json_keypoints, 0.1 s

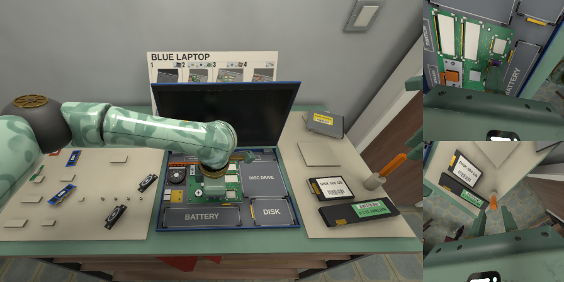R 423 -474 180, 0 -1 -100, 84 -55 0, 34. L 398 -10 30, 0 0 -100, -100 -1 0, 0. Base. Head -1 47. Camera 152 -2 507, 68 -1 -74, -1 -100 0
{"right": {"points": [423.4, -473.1, 299.9, 400.3, -458.9, 179.9, 445.6, -488.7, 179.9]}, "left": {"points": [398.1, -10.6, 150.0, 387.9, -10.4, 30.0, 407.9, -10.1, 30.0]}, "base": [0.0, 0.0, 0.000], "head": [-0.014, 0.825]}

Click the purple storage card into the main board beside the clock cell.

{"right": {"points": [423.1, -472.9, 300.6, 400.0, -458.7, 180.6, 445.3, -488.5, 180.6]}, "left": {"points": [402.7, 6.1, 172.6, 392.6, 6.3, 52.6, 412.6, 6.6, 52.6]}, "base": [-0.1, 0.1, 0.000], "head": [-0.016, 0.826]}
